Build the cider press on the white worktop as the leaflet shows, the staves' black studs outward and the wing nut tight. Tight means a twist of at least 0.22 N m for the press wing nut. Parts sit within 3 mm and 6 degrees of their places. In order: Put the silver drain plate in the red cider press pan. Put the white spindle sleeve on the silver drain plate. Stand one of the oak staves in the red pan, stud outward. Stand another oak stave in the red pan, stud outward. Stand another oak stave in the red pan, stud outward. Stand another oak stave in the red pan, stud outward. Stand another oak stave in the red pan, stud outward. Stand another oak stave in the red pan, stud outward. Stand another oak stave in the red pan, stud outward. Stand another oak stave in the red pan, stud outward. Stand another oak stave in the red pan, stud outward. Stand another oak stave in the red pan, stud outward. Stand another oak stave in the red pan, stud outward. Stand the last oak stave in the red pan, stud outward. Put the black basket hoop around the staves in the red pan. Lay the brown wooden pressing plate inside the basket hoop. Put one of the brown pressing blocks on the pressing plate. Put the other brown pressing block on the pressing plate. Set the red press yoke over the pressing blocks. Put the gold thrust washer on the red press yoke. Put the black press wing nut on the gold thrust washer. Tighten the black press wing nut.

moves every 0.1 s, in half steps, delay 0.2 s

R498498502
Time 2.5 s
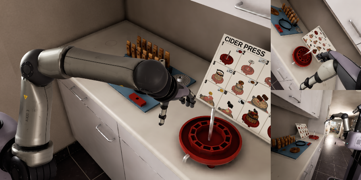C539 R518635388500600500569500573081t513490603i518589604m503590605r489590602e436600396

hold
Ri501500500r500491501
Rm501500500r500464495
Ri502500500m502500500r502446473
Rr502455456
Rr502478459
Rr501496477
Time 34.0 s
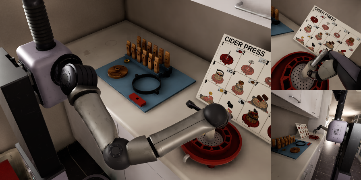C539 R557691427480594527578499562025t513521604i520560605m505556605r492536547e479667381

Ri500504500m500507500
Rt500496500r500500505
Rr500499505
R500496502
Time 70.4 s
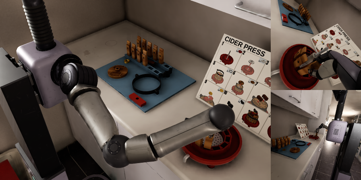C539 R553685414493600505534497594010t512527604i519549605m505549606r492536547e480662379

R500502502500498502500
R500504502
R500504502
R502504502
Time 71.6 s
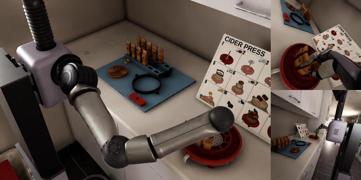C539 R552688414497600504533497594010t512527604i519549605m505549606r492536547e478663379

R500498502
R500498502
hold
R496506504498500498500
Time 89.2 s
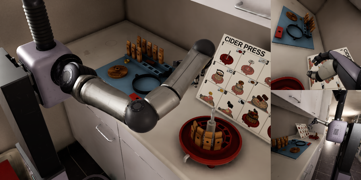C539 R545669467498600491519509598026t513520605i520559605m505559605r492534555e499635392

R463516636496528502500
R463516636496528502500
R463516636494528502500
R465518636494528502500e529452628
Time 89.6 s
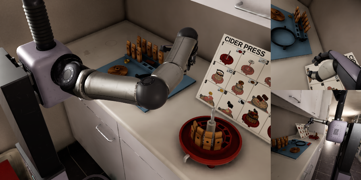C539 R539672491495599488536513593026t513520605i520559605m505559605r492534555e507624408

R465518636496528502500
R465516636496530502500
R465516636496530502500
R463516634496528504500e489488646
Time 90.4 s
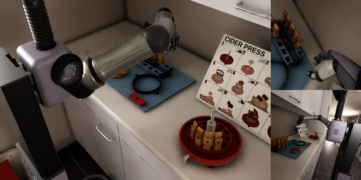C539 R527678538486598484564521574026t513520605i520559605m505559605r492534555e508615457

R471534600498522502500
R480540568500516500500
R488536536500508500500
R496522514
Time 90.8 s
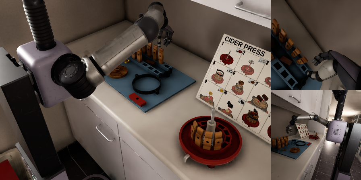C539 R521683558481597484574524563026t513520605i520559605m505559605r492534555e500621478

R498508504
hold
hold
R498512500
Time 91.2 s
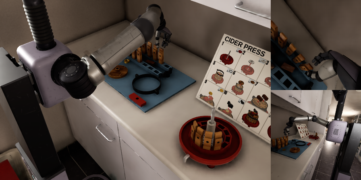C539 R521687561481597485575524561026t513520605i520559605m505559605r492534555e499623480

R498524500500502500500e504518502
R498538498
R500540498t500504500i500497500m500496500
R500540498t500505500i500496500m500495500
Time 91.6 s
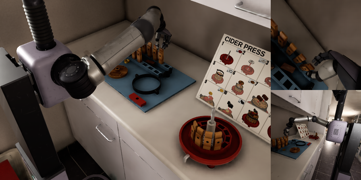C539 R521691561481597485576524560026t513520605i520559605m505559605r492534555e499626480

R498534500t500505500i500496500m500495500
R498522500t500504500i500496500m500495500
Rt500504500i500496500m500495500
Rt500504500i500496500m500495500
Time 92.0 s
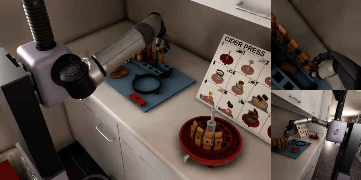C539 R521697561481597485576524560016t513525605i520554605m505554605r492534555e499629481

Rt500501500i500495500m500499500
Rt500500499i500495500
Rt500505499i499499500m500497499
Rt501510497i499499499m500495498r500500499
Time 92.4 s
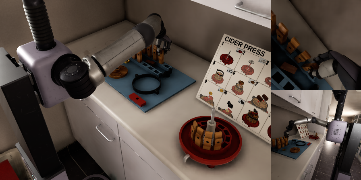C539 R521697561481597485576524560013t513525605i521550606m505551606r492534555e499629481

Rt501515496i499497498m499493497r500500497
hold
Rt501512496i499495498
Rr500500498
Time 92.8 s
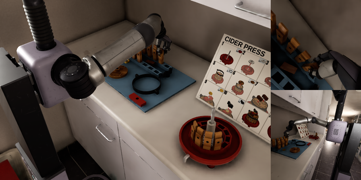C539 R521698561481597485576524560011t513528604i520551605m505550605r492534553e499629481

Rr500500498
R496498498r500500498
hold
Rr500500498
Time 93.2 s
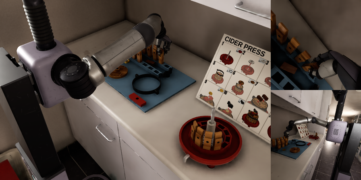C539 R521698561481597485576524560011t513528604i520551605m505550605r492534551e499629481

hold
hold
R498476500t500511497r500501499
R500454496
R510442478500494498500
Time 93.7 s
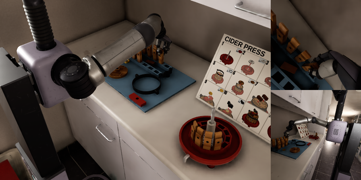C539 R521697561481597485576524560011t513528604i520551605m505550605r492534549e499628481

R524444454500484498500
R544452424502474500500r499501499e547472414
R559460404502466502500e555486392
R565468388502462502500
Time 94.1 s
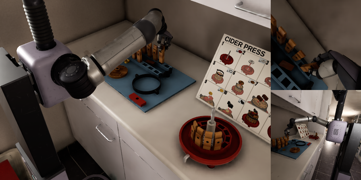C539 R524688557483597484573523565010t513528604i520551605m505550605r492535548e503622473

R565474384504460500500
R561476382504460500500
R557478382502460500500
R555478380502460502500e517520388
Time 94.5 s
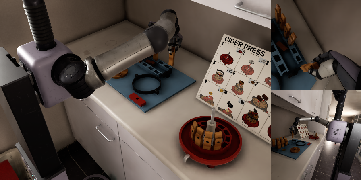C539 R537683535487598483553522582010t513528604i520551605m505550605r491536547e512621451

R553478378502458502500e511526394
R551480376502458502500e505530400
R547480376502458500500e499528410
R545480374502458500500
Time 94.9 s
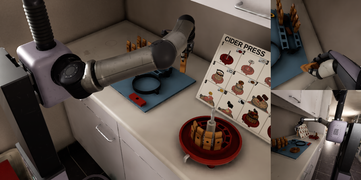C539 R546680516490598482534521592010t513528604i520551605m505550605r491536547e514625432

R541478374500458502500
R539478372500458502500
R537478372502458502500
R533478370502458502500
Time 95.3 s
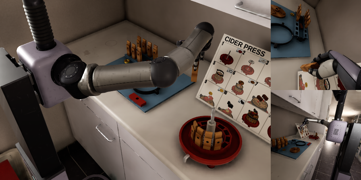C539 R555676490494598481507520598010t513528604i520551605m505550605r491536547e512629418

R529478370502458502500
R525478370500458502500
R523480370500458502500
R521480368500458502500
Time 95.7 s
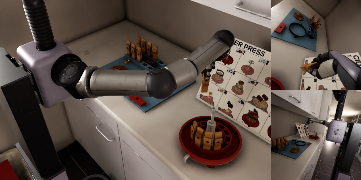C539 R561673470497598482484518597010t513528604i520551605m505550605r491536547e509631410

R519480368500460504500
R515480368498460504500
R513486368498460502500
R509504374498460502500
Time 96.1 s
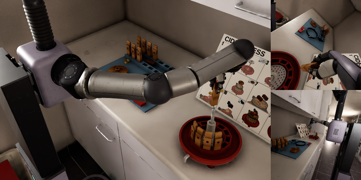C539 R565669446500599483460516590010t513528604i520551605m505550605r491536547e508631408

R507528384498464502500
R503554404498470502500
R500570428496478502500t499511497r500501500
R498572458
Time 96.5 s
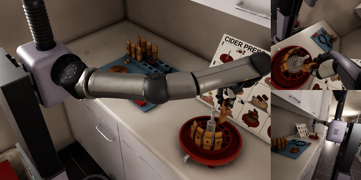C539 R567671424503599484440515579010t513528604i520551605m505550605r491536547e509632409

R498560482498494500500
R498538496
hold
hold
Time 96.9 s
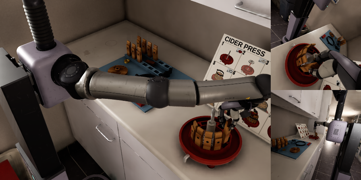C539 R567684417503598483434515574010t512528605i520551605m505550605r491536547e510636409

hold
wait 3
R498498504
Re500508498
hold
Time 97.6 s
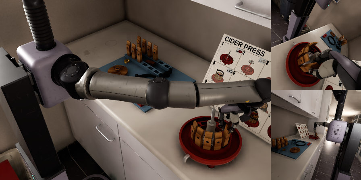C539 R567685417504598483434515574010t512528605i520551605m505550605r491537547e510636409

hold
hold
R496500502498502498500
R496504504496502496500
R496506504496502496500
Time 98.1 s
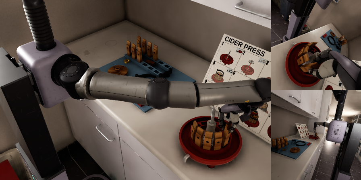C539 R567685417504598483434515574010t512528605i520551605m505550605r491537547e510636409

R498506504496502498500
hold
R500502506
hold
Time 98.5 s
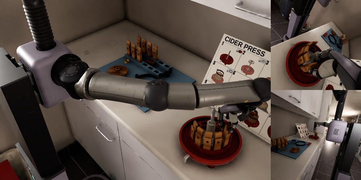C539 R567686417505598480436518574010t512528605i520551605m505550605r491537547e509636407

R498502502502500498500
R494504496504500494500
R490504494508500490500t501511496
R488502494
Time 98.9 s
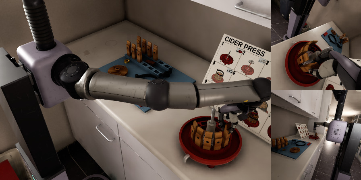C539 R567687418505598481436518575010t512528605i520551605m505550605r491537547e509637407

R492500498504500494500
hold
hold
hold
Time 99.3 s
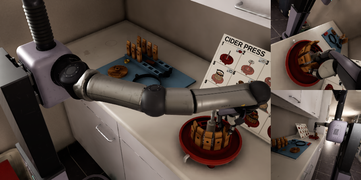C539 R566688417510598484437519575010t512528604i520551605m505550605r491537547e506637402

R496506500502500498500
R494514498504500496500
R494522498
R496522500t501508498i500496499m500495498
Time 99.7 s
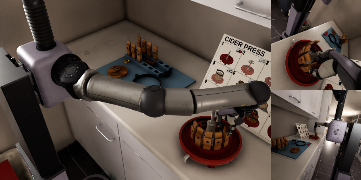C539 R566689417511598485437519575010t512528604i520551605m505550605r491537547e505638401

R498518500t500503499i500499499m500498499
R498510502t500499500i500501500m500501500
Rt500498500i500502500m500502500
Rt500497500i500504500m500504500
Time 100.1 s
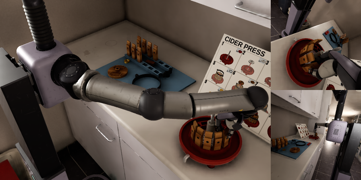C539 R566692417512598486437518575011t512527604i520551605m505551606r491537547e505639400

Rt500496500i500505500m500505500
Rt500495500i500505500m500506500r500499503
Rr501498505
Rr501498506
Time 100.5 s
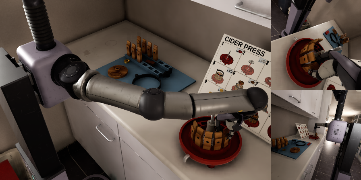C539 R566692417512598486437518575021t512523604i520556605m505556606r491536548e505639400

R496494500r500498505
R496476500
R498452502r500500502
R498422504
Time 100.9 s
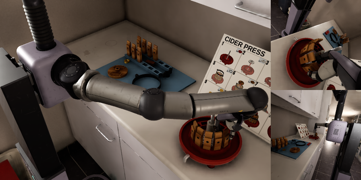C539 R566692417512598486437518575025t512521604i520558605m505558606r492534554e505638400

R496398508500502500500e500480504
R492382516500504500500e502478506
R488380528500508500500
R482398548498514500500
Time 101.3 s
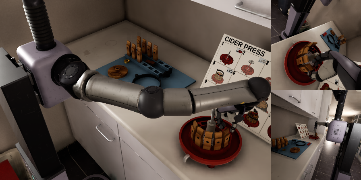C539 R566678417512598486437518576025t512521604i520558605m505559606r492534555e505635400

R476424570498520500500
R467460594498528500500
R461488612500532500500
R457506622500536500500
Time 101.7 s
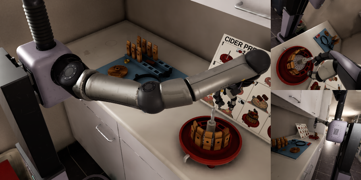C539 R563661426511598484445519581025t512521604i520558605m505559606r492534555e504632400

R455514626500538500500
R455518626500538500500
R455518626500538500500
R455518626500536500500
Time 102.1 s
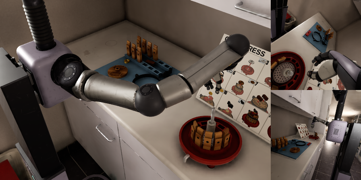C539 R556662447507598481464521591025t512521604i520558605m505559606r492534555e503633398

R455518628502536500500
R457520628502536500500
R457520628500538500500e522488544
R457520626500538500500
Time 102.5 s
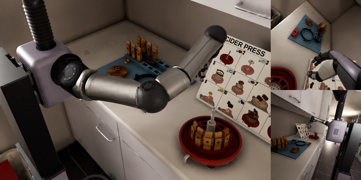C539 R548665469503598479485521597025t512521604i520558605m505559606r492534555e506630403

R457520626500538500500
R457518626500536500500
R455518626500536500500
R455518626500536500500e519476590
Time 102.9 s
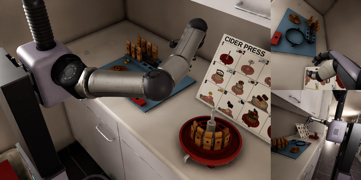C539 R541669491498598478508522597025t512521604i520558605m505559606r492534555e510627414

R455518626500538500500e515480598
R457518624500538500500
R457518624500538500500
R455518624500538500500
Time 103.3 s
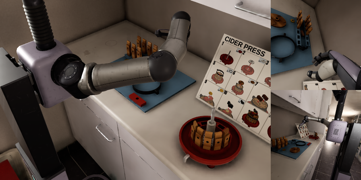C539 R533672513493597478529523593025t512521604i520558605m505559606r492534555e513622431

R455518624500538500500e483484622
R455516624500536498500e477498624
R457518624500536498500
R457518624500536500500
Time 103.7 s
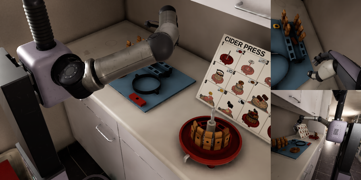C539 R526675535487597480549524584025t512521604i520558605m505559606r492534555e511619453

R457520622500538500500
R457526614500536500500
R461530602500532500500
R472536574502522498500
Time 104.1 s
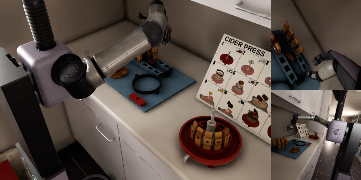C539 R519679557483597482567525570025t512521604i520558605m505559606r492534555e501622476

R482538546502514498500
R492528518
hold
R500502500500500500500
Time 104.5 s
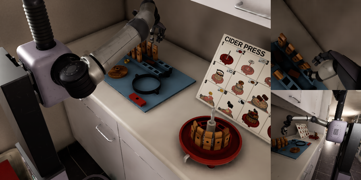C539 R514686570481597485575524561025t512521604i520558605m505559606r492534555e493628487

hold
R498498500
R498500500
R498512498
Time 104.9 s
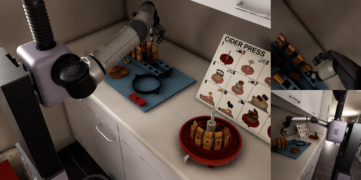C539 R514687570481597485576524561025t512521604i520558605m505559606r492534555e493628488

R498526498e506518498
R498536498
R498540498t501504500i500497501m501495500
R498540498t501505500
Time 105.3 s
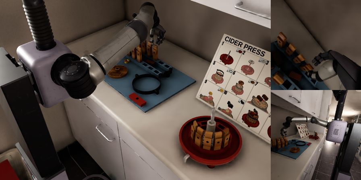C539 R514689570481597485576524561025t512521604i520558605m505559606r492534555e494631488

R498536498i500496500m500494500
R498524500t500504500i500494500m500494500
R498510500t500504500i500494500m500494500
Rt500504500i500494500m500494500
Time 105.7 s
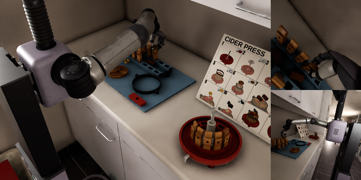C539 R514697570481597485576524561016t513525604i520555606m505553606r492534555e494634488

Rt500501499i500498499m500499499
Rt500506498i499498499m500498498
Rt501511496i499497498m499496497r500500498
Rt501513496i499495498m499495497
